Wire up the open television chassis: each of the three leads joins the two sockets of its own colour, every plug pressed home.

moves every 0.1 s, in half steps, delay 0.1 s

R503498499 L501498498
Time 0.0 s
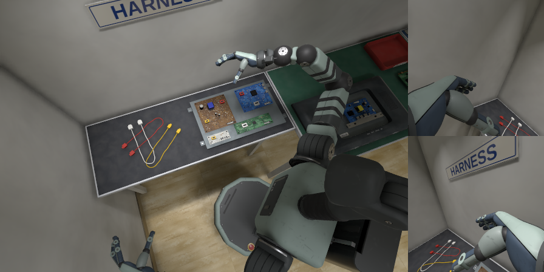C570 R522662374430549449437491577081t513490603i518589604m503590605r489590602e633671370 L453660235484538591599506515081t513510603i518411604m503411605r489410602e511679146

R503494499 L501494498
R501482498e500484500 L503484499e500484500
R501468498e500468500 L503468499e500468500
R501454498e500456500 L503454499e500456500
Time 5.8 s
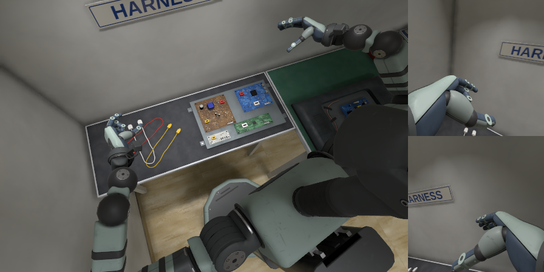C570 R568633389414549487480491598081t513490603i518589604m503590605r489590602e664642333 L444648318530549582590514458038t513495605i513426606m505463562r491466556e448641199

L517582557495504504500t500490500i500510500
L518584551495502502500t500491500i500511500
L521588545496502500500t500497499i500504499
L523590537496502498500t501479494i502521494m500500498r500500498
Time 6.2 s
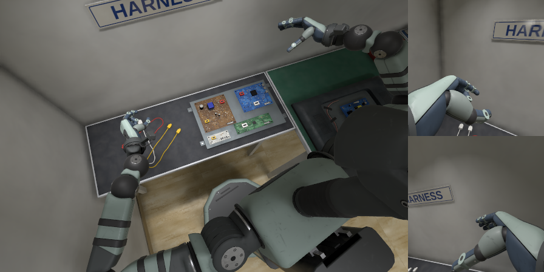C570 R568633388414549487480491598081t513490603i518589604m503590605r489590602e664642333 L447666330531553579588515455021t513484605i513437606m505463562r491466556e444636210

L527592530496500498500t499501500i499503500m500500501r501500500
L528594524495498497500t499501501i499499501m500500501r501500500
L530594521493496496500t499507502i498492502m500500501r500500501
L531594515493496496500e492528564
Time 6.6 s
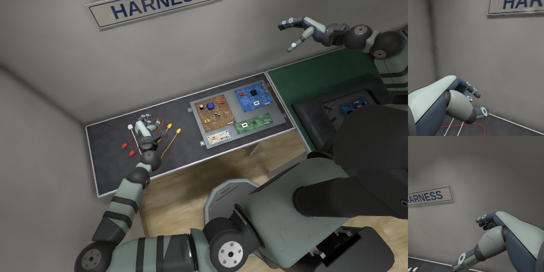C570 R568633388414549487480491598081t513490603i518589604m503590605r489590602e664642333 L453686337532556577588512455015t512480604i513442605m505463563r492466555e441636223

L535596507494496494500e498538563
L536596501492494493500e498542558
L539594496491494495500
L542590489489492494500
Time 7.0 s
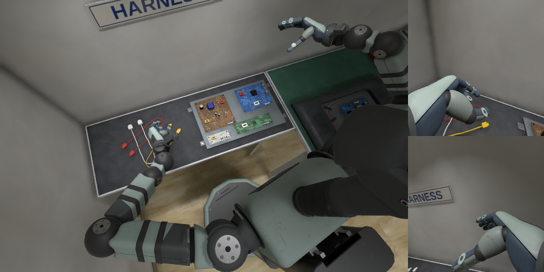C570 R568633388414549487480491598081t513490603i518589604m503590605r489590602e664642333 L460707338532559574590506457017t512481604i512440605m505463562r492466556e440643236

L545588484489492492500
L540582481489492492500
L530576482491494495500
L517548489495496497500
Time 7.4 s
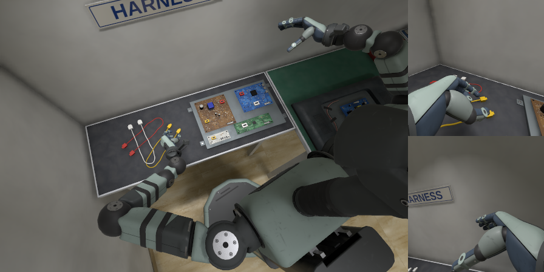C570 R568633388414549487480491598081t513490603i518589604m503590605r489590602e664642333 L468725335531563571593498462017t512481604i512440605m505463562r492466556e442652247

L506518494
hold
hold
hold
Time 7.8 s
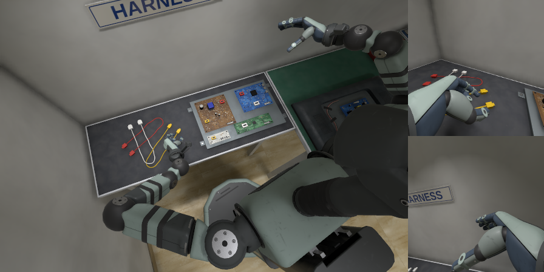C570 R568633388414549487480491598081t513490603i518589604m503590605r489590602e664642333 L470730334530564570593496463017t512481604i512440605m505463562r492466556e443656250

L501500498
hold
L500500500t500502500i500499500
L498504517502506501500
L494512536503512499500
L493524542504518497500
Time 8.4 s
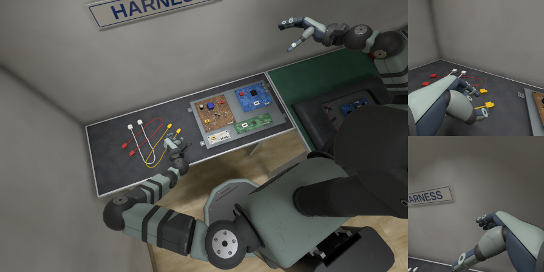C570 R568633388414549487480491598081t513490603i518589604m503590605r489590602e664642333 L470730335531564570593496463018t512481604i512440605m505463562r492466556e443656251

L492532539504518497500
L496540528503514499500
L499544515
L500530504
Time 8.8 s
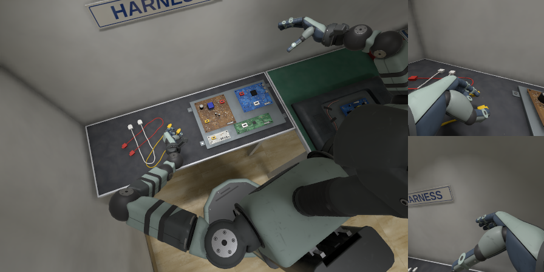C570 R568633389414549487480491598081t513490603i518589604m503590605r489590602e664642333 L469737344540562567587496451019t512483604i512439605m505463562r492466556e445659257

L500512500
Le500506496
L499498497
hold
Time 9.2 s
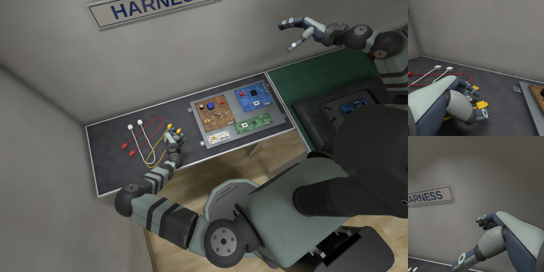C570 R568633388414549487480491598081t513490603i518589604m503590605r489590602e664642333 L469741345540562567587497451019t512483604i512439605m505463562r492466556e447662258

hold
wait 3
L498498495
hold
hold
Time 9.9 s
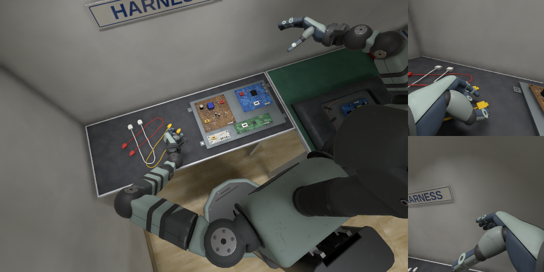C570 R568633388414549487480491598081t513490603i518589604m503590605r489590602e664642333 L468741345540562567587497451019t512483604i512439605m505463562r492466556e447662258

hold
L501502498
L499506497500502500500
L497508496
L497510496
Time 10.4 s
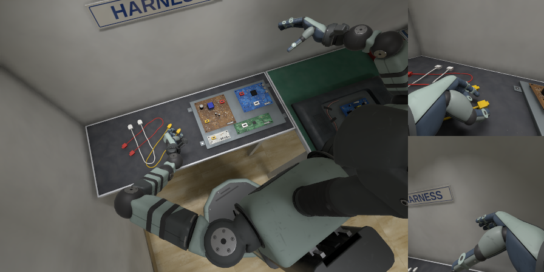C570 R568633388414549487480491598081t513490603i518589604m503590605r489590602e664642333 L468741345541562567587497450019t512483604i512439605m505463562r492466556e447663258

L499510497
L499510497
L499510497
L499510497
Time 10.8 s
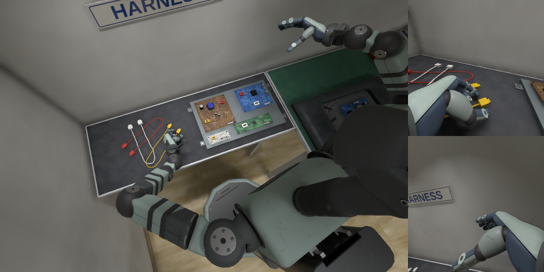C570 R568633388414549487480491598081t513490603i518589604m503590605r489590602e664642333 L468744344541562567587497450019t512483604i512439605m505463562r492466556e447664258

L501508498
L501508498
L499508497
L499508497
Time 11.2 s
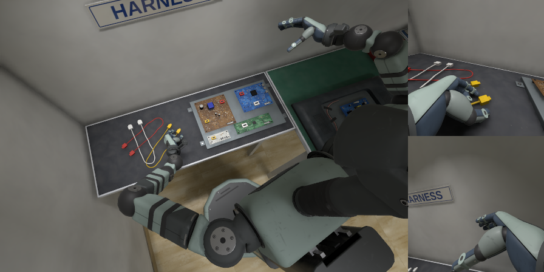C570 R568633388414549487480491598081t513490603i518589604m503590605r489590602e664642333 L468746344541562567587497450019t512483604i512439605m505463562r492466556e448666259

L501508498
L501498498
hold
Li500499500
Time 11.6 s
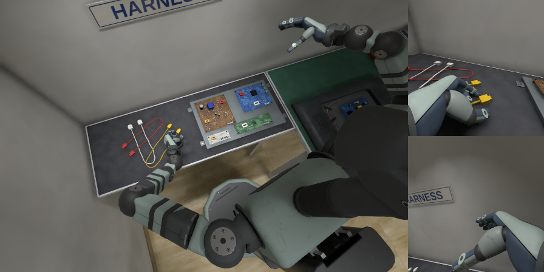C570 R569633388414549487480491598081t513490603i518589604m503590605r489590602e664642333 L468746344541562567587497450019t512483604i513440605m505463562r492466556e448666259

hold
hold
hold
L500500500501502498500
L498502504t501498500
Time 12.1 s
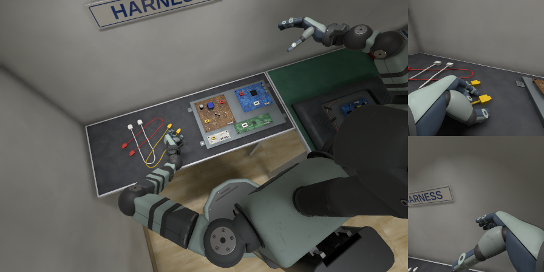C570 R568633388414549487480491598081t513490603i518589604m503590605r489590602e664642333 L468746345541562567587497450019t512483604i513439605m505463562r492466556e448666259

Lt501495500i500504500
Lt500495500
Lt500496500
Lt500496500i500504500
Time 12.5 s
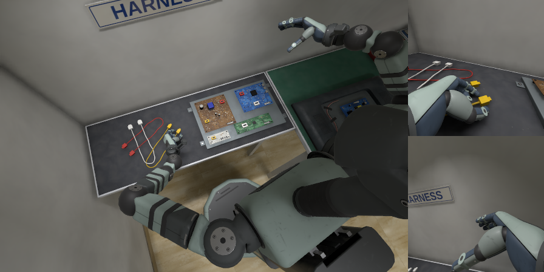C570 R568633388414549487480491598081t513490603i518589604m503590605r489590602e664642333 L468746345542562567586496449015t513479604i513440605m505463562r492466556e448666260

hold
Lt500497500i500504500
Lt500497500i500505500
Lt500497500
Lt500497500i500505500
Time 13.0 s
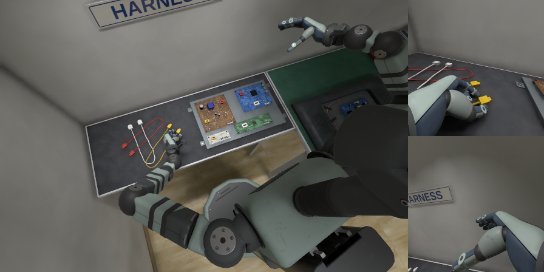C570 R568633388414549487480491598081t513490603i518589604m503590605r489590602e664642333 L468746345542562567586496449009t513475604i513444606m505463562r492466556e448666260

Lt500497500i500506500
Lt500496500i500506500
Lt500499500i500504499
Lt500493498i501510497m500500499r500500499
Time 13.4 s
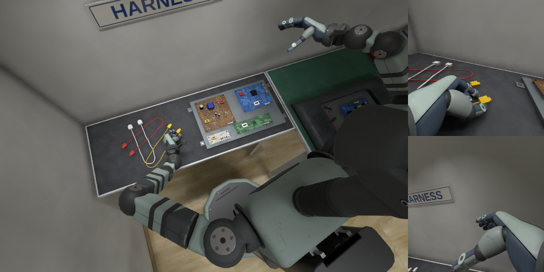C570 R568633388414549487480491598081t513490603i518589604m503590605r489590602e664642333 L468746345542561567586496449006t513473605i513446606m505463562r492466556e448666260

Lt501487496i502515495m500500497r500500497
Lt501486496i502516495
Lm500500497
Lm500500497r500500498
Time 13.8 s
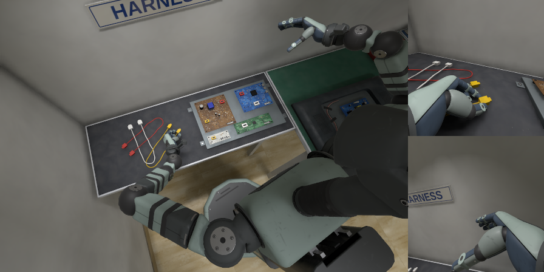C570 R568633388414549487480491598081t513490603i518589604m503590605r489590602e664642333 L468746345542562567586496449004t513472605i513448606m505463560r492466553e448666260

Lr500500498
Lm500500497r500500498
hold
L500498496m500500498r500500498
L500476496m500500498
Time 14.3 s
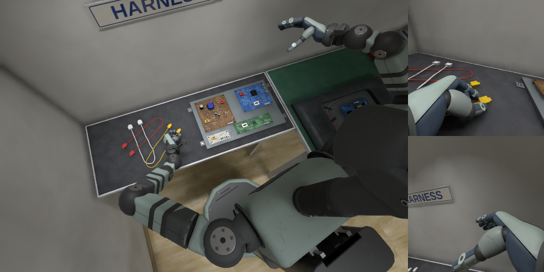C570 R568633388414549487480491598081t513490603i518589604m503590605r489590602e664642333 L468746345542561567586496449004t513472605i513448606m505463556r492466551e448666260

L501450498t501488496i502513496m500500498r500499498
L502422501500504504500t500492497i501509497m500500498
L506408501498508508500t500493498i501507498r500499499
L514406503494516515500m500500501r500499500
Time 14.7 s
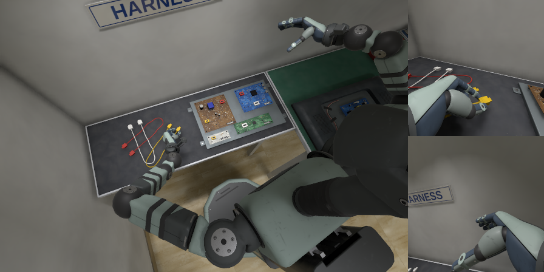C570 R568633388414549487480491598081t513490603i518589604m503590605r489590602e664642333 L468737345542562566586497448004t513472605i513449606m505463554r492466549e446659257

L522416505493524521500
L525436509493528526500t501492498r500500501e497446501
L525454509492528527500e502456508
L523470508493528526500e506466515
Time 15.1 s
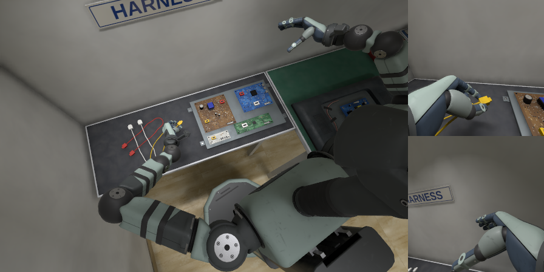C570 R568633388414549487480491598081t513490603i518589604m503590605r489590602e664642333 L471722346542569558578505438005t512473605i513449606m505463555r492465549e443645255

L523482508493528526500e507472517
L523490508494528524500e510476524
L523494508496528525500e512480527
L524498506496530525500e512482525
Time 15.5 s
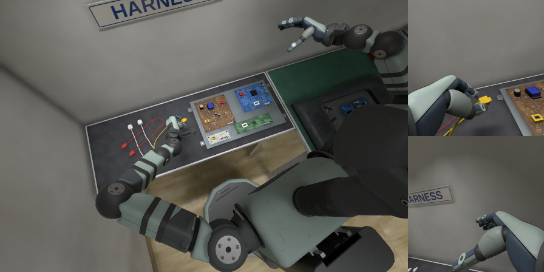C570 R568633388414549487480491598081t513490603i518589604m503590605r489590602e664642333 L477717349538581545560515421005t513473605i513449606m505463555r492465549e445639259

L524498506496530525500
L523496508497528526500
L524498506498528524500
L522498505500530525500
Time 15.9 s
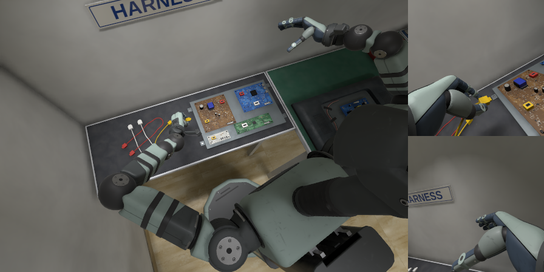C570 R568633388414549487480491598081t513490603i518589604m503590605r489590602e664642333 L481716350531589535538522410005t513473605i513449606m505463555r492465549e447635264

L522498505500530525500
L522498505500530525500
L522498505501530523500
L522498505501528523500
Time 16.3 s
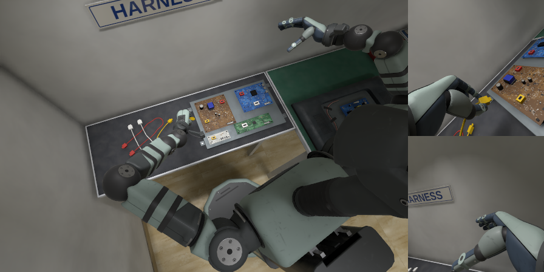C570 R568633388414549487480491598081t513490603i518589604m503590605r489590602e664642333 L485716352522593529517526405005t513473605i513449606m505463555r492465549e451631269

L522498505503528524500
L520498504503530524500
L520498504503530524500
L521498503505530523500
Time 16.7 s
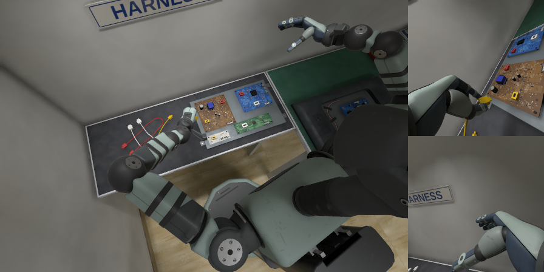C570 R569633389414549487480491598081t513490603i518589604m503590605r489590602e664642333 L490716353510596526488527405005t513473605i513449606m505463555r492465549e454629273

L521500503505530523500e512498516
L519500503505530523500
L520498504506530522500
L520498504508530523500
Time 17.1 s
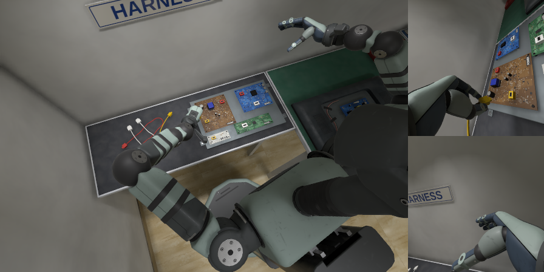C570 R568633388414549487480491598081t513490603i518589604m503590605r489590602e664642333 L494717355499596528463526411005t513473605i513449606m505463555r492465549e457627277

L520500502508530523500
L520502502508530523500
L519504503510530524500
L517506502510530524500
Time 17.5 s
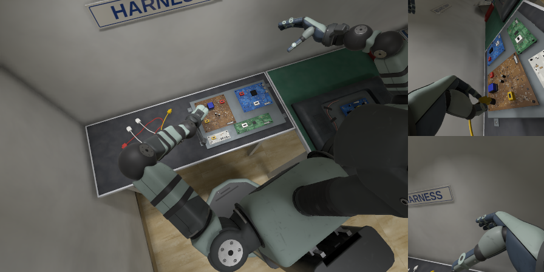C570 R569633388414549487480491598081t513490603i518589604m503590605r489590602e664642333 L498717356490593535440522423005t513473605i513449606m505463555r492465549e461625281

L518506501511528522500
L520508502511528522500
L517512502511528522500
L517512502512530520500
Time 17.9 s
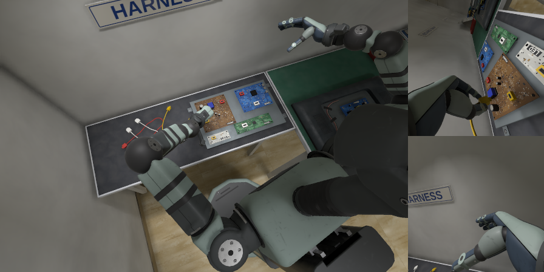C570 R568633388414549487480491598081t513490603i518589604m503590605r489590602e664642333 L502718358483588545422516439005t513473605i513449606m505463555r492465549e464625284

L517514502512530520500
L517512502514530521500
L515512501514526521500
L510508499508516514500
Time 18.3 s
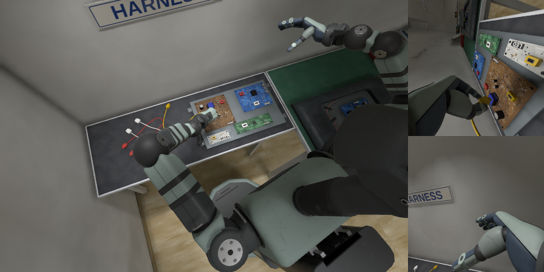C570 R568633389414549487480491598081t513490603i518589604m503590605r489590602e664642333 L506721359481581556409507459005t513473605i513449606m505463555r492465549e468627288

L504502497
hold
hold
hold
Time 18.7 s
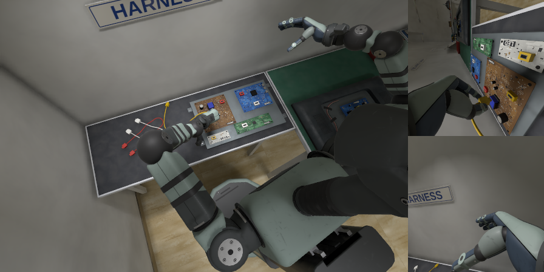C570 R569633389414549487480491598081t513490603i518589604m503590605r489590602e664642333 L507722360481577560406503466005t513473605i513449606m505463555r492465549e470627290

L496512498498500499500
L495526497497502501500
L495534497497502501500
L495532497497502501500
